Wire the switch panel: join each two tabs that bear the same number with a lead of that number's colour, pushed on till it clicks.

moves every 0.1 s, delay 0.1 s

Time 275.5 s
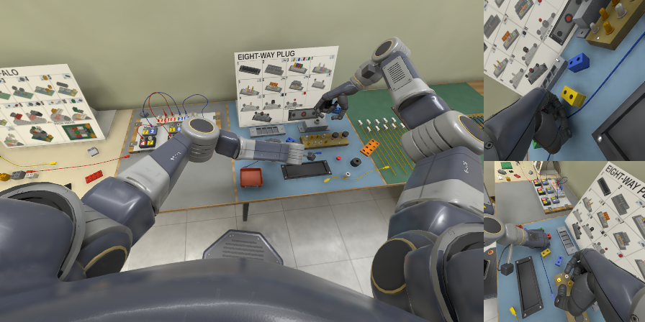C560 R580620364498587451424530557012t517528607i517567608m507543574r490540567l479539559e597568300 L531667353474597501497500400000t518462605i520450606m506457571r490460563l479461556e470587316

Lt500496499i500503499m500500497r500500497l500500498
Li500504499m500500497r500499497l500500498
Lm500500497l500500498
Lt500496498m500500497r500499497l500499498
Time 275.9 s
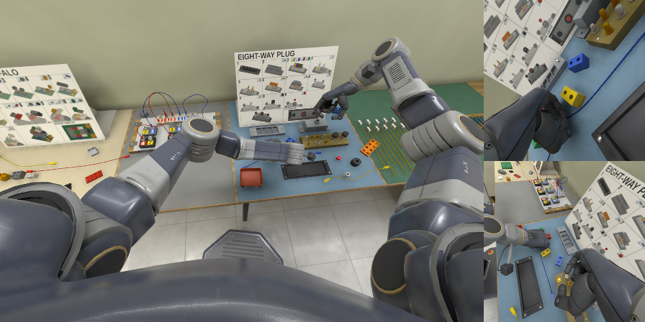C560 R580620364498587451424530557012t517528607i517567608m507543574r490540567l479539559e597568300 L531667353474597501497500400000t518462605i519450606m506457567r490460559l479460553e470587316

Li501504498m500500497
Lt500495498m500499498r500499498l500499499
L498499499m500499498l500499499
L499498498m500499499r500499499
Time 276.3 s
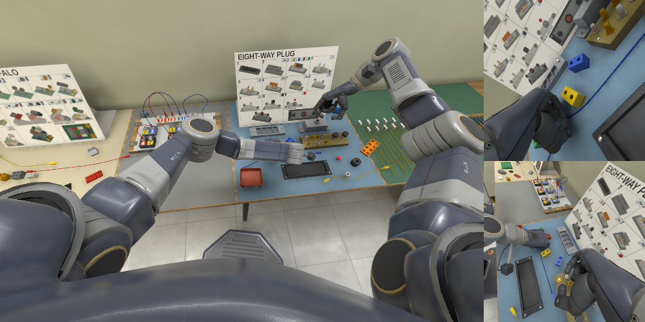C560 R580620364498587451424530557012t517528607i517567608m507543574r490540567l479539559e597568300 L531667353474597501497500400000t518461606i520450607m506456563r490459557l478459552e470587316

L499496499i500505498m500499499r499498499l500499499e501495501
R499499498501501499500 L499493499
R500499498501502500500 L499490500t500496498i500504498
R500498497501503501500 L500488500500500499500t500497499i500502499m500500502r500500501l501501501
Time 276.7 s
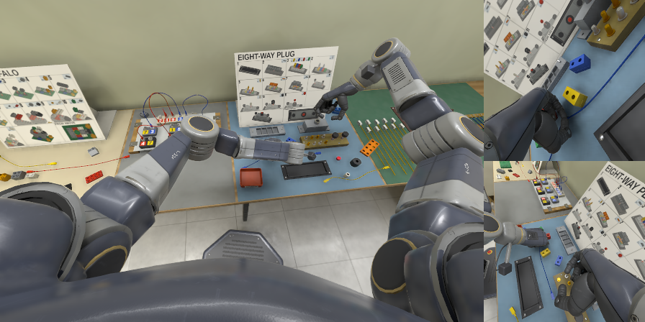C560 R580620364498588452424530558012t517528607i517567608m507543574r490540567l479539559e598568299 L531665353474597501497500400000t518462606i519450607m506455562r490457556l478458551e470585317

R501498497501505501500 L500487500500500498500m500501503r500501503l501501502
R502498496501507501500 L500486499500500497500m500501504l501501503
R502498496502508502500 L501484499500500497500r500501503
R502498495503509502500 L502482500500501497500m500500502
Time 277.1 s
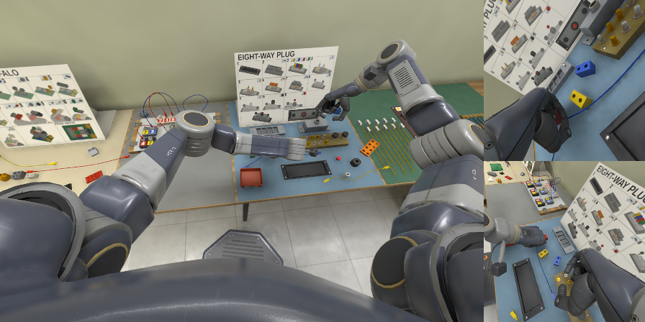C560 R581620363493588453429528564012t517528607i517567608m507543574r490540567l479539559e601570296 L531660353477597500497500400000t518461607i519450608m507456566r490458558l479459553e468584318

R503498495503511502500 L502480500500501497500l500500501
R504498495503513503500e516506480 L502480500500501496500m500500501e493490506
R504498494504515504500 L503480500500501495500e493489506
R505497493504516504500 L503479500499500495500
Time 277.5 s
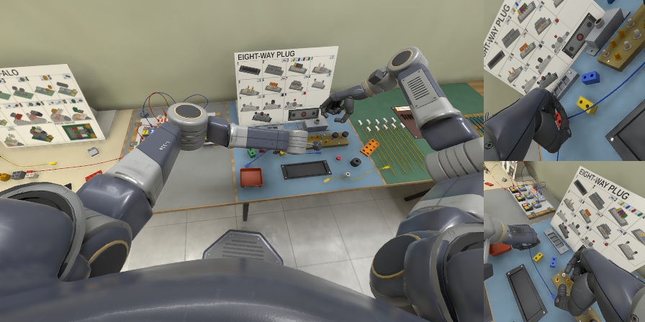C560 R582619362481590460441522577012t517528607i517567608m507543574r490540567l479539559e608572288 L533651353482598501496500400000t518461607i519450608m507456567r490458560l478459554e465580321

R505497493504516504500 L503478500499500495500
R504497493504516504500 L503479499500501495500
R504497493504517504500 L503479500500501495500
R504497493504517504500 L503479500500501494500
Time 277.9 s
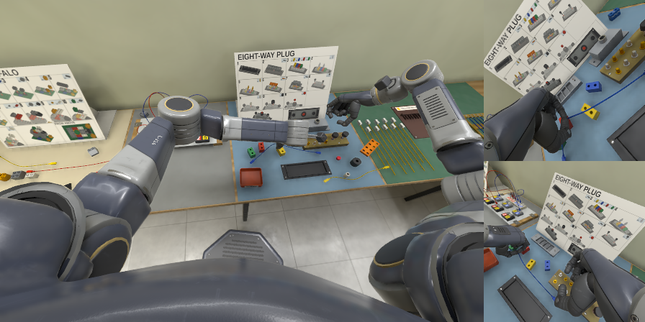C560 R584618359466590474464513592012t517528607i517567608m507543574r490540567l479539559e615579273 L535641354491600500495500400000t518461607i519450608m507456567r490458560l478459554e460576323

R505498493504516504500 L503479500500501494500e492490504
R504499493504516503500e506509475 L503478500499501495500
R504501493504515503500 L501477501499501495500
R503503494503514503500 L499474502500501494500
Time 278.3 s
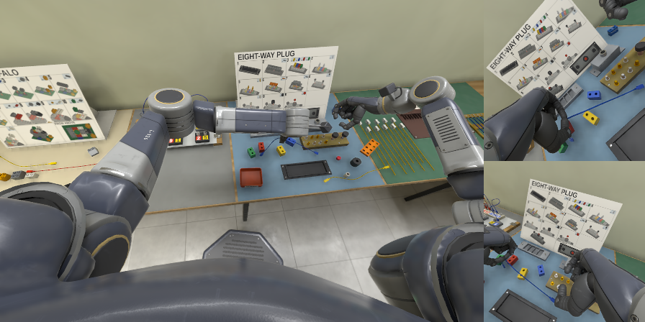C560 R586618358457590487484507599012t517528607i517567608m507543574r490540567l479539559e617583263 L537633354498600499493499400000t518461607i519450608m507456567r490458560l478459554e458573324

R502506495503512503500 L496473503500501494500
R501510495503510503500 L494470505500501495500
R502513495502509502500 L493469506500501495500
R502514496501507501500 L492470505499501495500i501503498e485487503
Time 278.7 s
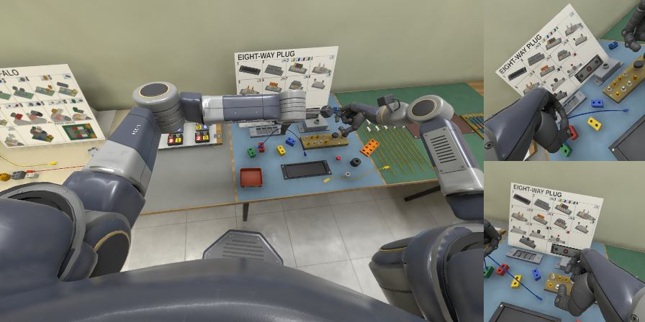C560 R587622356452588500503501600012t517528607i517567608m507543574r490540567l479539559e617591253 L536619357507600499492500400000t518461607i519450607m507456567r490458560l478459554e450568326

R501514497501505501500e497509492 L492471505499501495500
R500514498501504501500e496508493 L491473506500500496500t500497498
R500514498501503500500e495508496 L490475506500500496500i500504498m500500499r500500499
R499514498e496507498 L491478505500501497500t501496498i500503498l501500499
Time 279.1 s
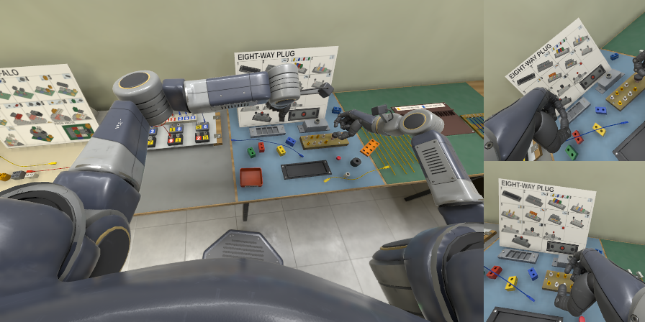C560 R588628356451587504509500600012t517528607i517567608m507543574r490540567l479539559e616594250 L533608359513599499491500400000t517461606i520450607m507456567r490458560l478459554e445564327

R499512499 L491481504500501498500t501495498m500499497r500499498l501500498
R499510499500500500500 L493484503500500498500t501495497i501504497r500499498l500499498
R499507499 L495489502t501494497m500499497r500499498l500499498
R499504499 L496494501500500499500t500498499i500501499
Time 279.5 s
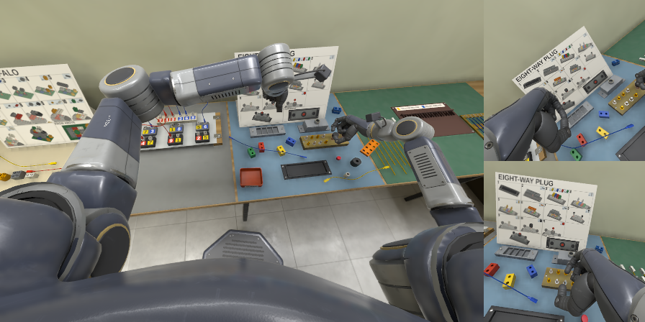C560 R588633356451587505510500600012t517528607i517567608m507543574r490540567l479539559e614597249 L530600361517599498490500400000t517461606i520450607m507455564r490457558l478459552e441561327

L497497500t500499499m500501501r500500501l501501501
Li500500499m500501503r500501502
Lm500501504l501501502
Lr500501502l500500502
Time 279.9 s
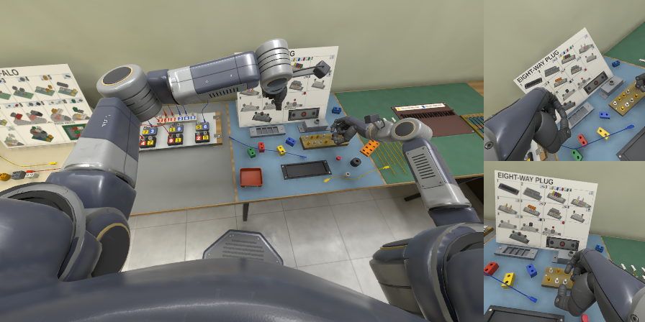C560 R588634356451587505510500600012t517528607i517567608m507543574r490540567l479539559e614597249 L530600361517598498490500400000t517461606i519449607m507456565r490458559l479459553e440561327

hold
Ll500500501
hold
Lm500500501
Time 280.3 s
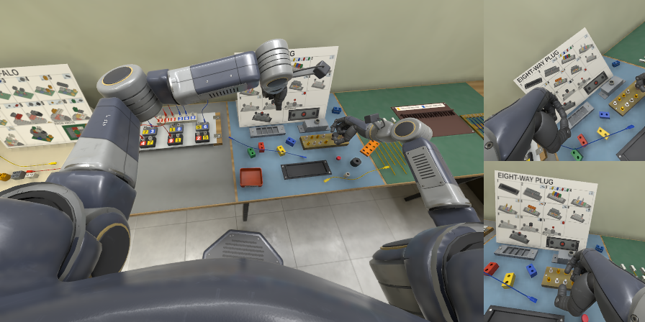C560 R588634356451587505510500600012t517528607i517567608m507543574r490540567l479539559e614597249 L530600361517599498490500400000t517461606i519449607m507456567r490459560l478459555e440561327

hold
hold
Li501502500
hold
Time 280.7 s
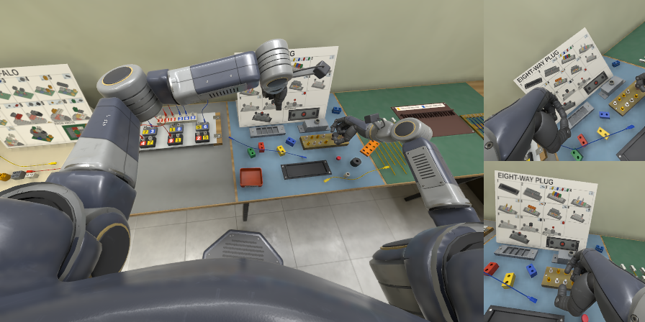C560 R588634356451587505510500600012t517528607i517567608m507543574r490540567l479539559e614597249 L530600361517599498490500400000t517461606i519449607m507456568r490459560l478460555e440561327

hold
Li500502499
Lt501498499
hold
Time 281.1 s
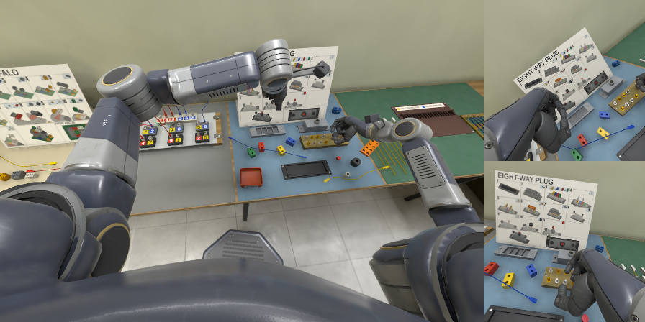C560 R588634356451587505510500600012t517528607i517567608m507543574r490540567l479539559e614597249 L530600361517599498490500400000t517461606i520449607m507456568r490459560l478460555e440561327

hold
hold
hold
hold
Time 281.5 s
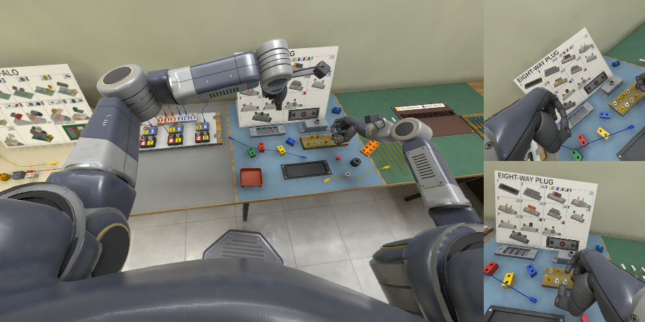C560 R588634356451587505510500600012t517528607i517567608m507543574r490540567l479539559e614597249 L530600361517599498490500400000t518461606i520449607m507456568r490459560l478460555e440561327

hold
hold
hold
hold
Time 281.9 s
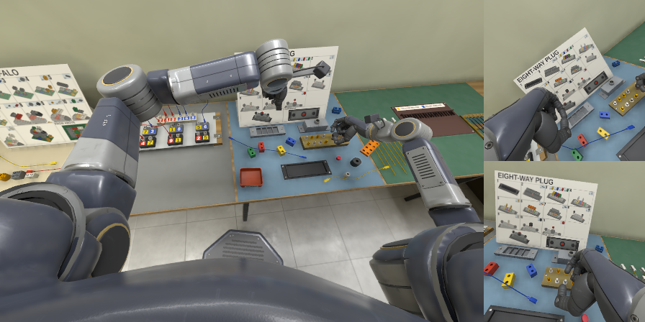C560 R588634356451587505510500600012t517528607i517567608m507543574r490540567l479539559e614597249 L530600361517599498490500400000t518461606i520449607m507456568r490459560l478460555e440561327

hold
hold
hold
hold
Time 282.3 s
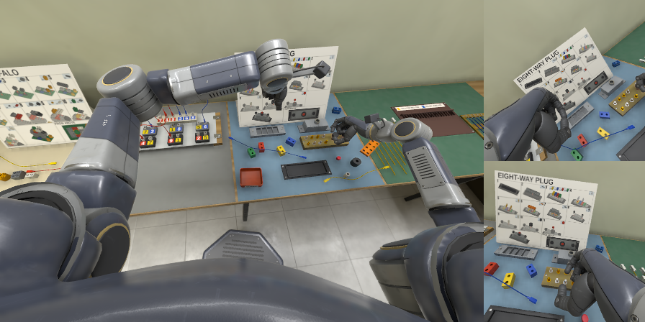C560 R588634356451587505510500600012t517528607i517567608m507543574r490540567l479539559e614597249 L530600361517599498490500400000t518461606i520449607m507456568r490459560l478460555e440561327

Li500501499
hold
hold
hold
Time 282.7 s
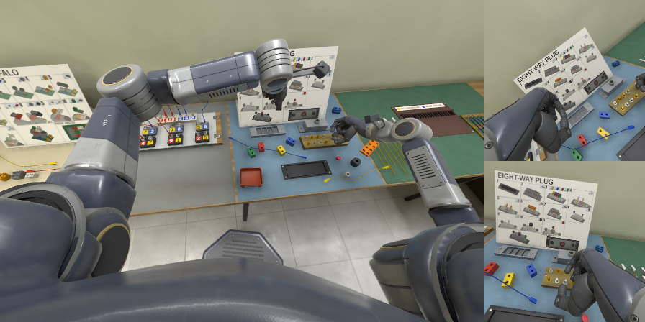C560 R588634356451587505510500600012t517528607i517567608m507543574r490540567l479539559e614597249 L530600361517599498490500400000t518461606i520449607m507456568r490459560l478460555e440561327

hold
hold
hold
hold
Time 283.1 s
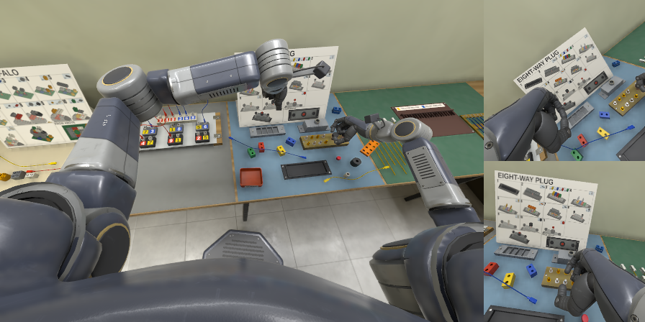C560 R588634356451587505510500600012t517528607i517567608m507543574r490540567l479539559e614597249 L530600361517599498490500400000t518461606i520449607m507456568r490459560l478460555e440561327

L495503501500502500500
L489507503500504501500t500500499i500499500m500500501r500500501l501500501
L480513506501506502500t500505501i499493500m500500502r500500502l500500502
L473519509501508502500t500508502i498488501m499499504r500499503l500500503
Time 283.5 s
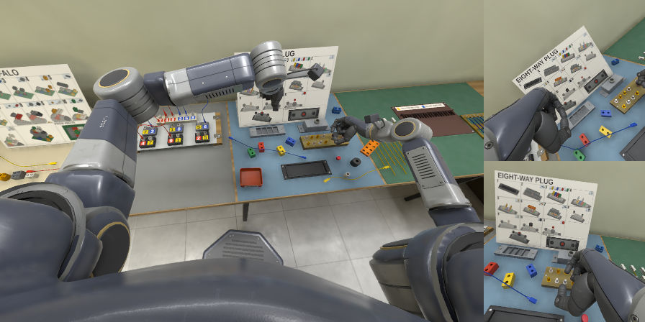C560 R588634356451587505510500600012t517528607i517567608m507543574r490540567l479539559e613597249 L527602363516599498486500401000t517461605i520448607m507456569r490459561l479460555e438562327

L467524511501510503500t500509503i498489501m499500505r500499503l500500502
L463527513502512504500t500506501m500501504r500500502l500500502e466512489
L461528514502512504500t500502499m500500502e466511487
L460528514501512503500m500500501r500501501e467512485
